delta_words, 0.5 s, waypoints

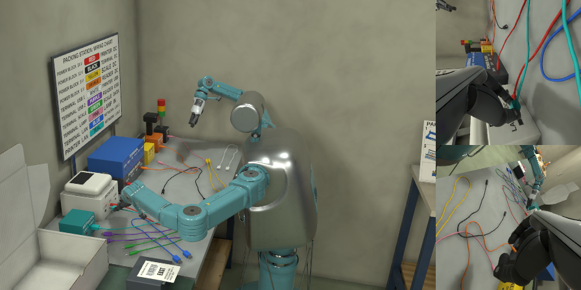R -89 777 2026, -25 97 5, -20 0 -98, 12, tips 18 28 106, 17 66 108, 6 43 74. L -351 919 1490, -67 71 19, -23 4 -97, 4, tips 15 -33 125, 15 -59 127, 7 -45 63. Base. Camera 974, 2 40 92, 100 -4 0

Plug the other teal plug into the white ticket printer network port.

R right 0t500500500i500500500m500500500 L left 8 down 14 near 2 ccw 2 tipleft 1 close 4t501483495i503519493m500500500
